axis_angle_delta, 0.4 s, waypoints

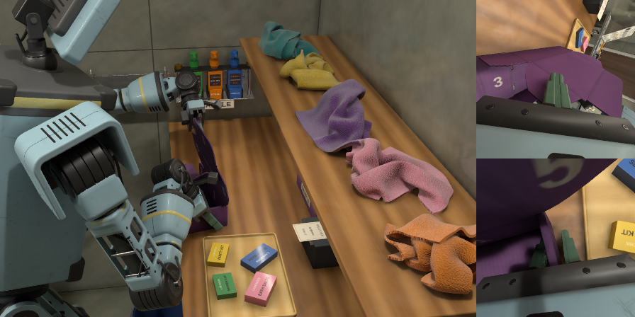R 419 -145 19, 51 -26 -82, -38 -92 6, 21. L 516 63 145, -28 -77 -57, -23 -52 82, 0. Base. Camera -268 -1134 937, 52 68 -51, 80 -61 1

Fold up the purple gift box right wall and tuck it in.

right position: 0.1 -0.3 -0.7; rotation: 0.19 -0.68 -0.71 2.8; gripper: 2.0
left position: 2.6 -0.4 -0.2; rotation: -0.44 -0.37 0.82 1.8; gripper: 0.2
base: 0.0 0.0 0.0
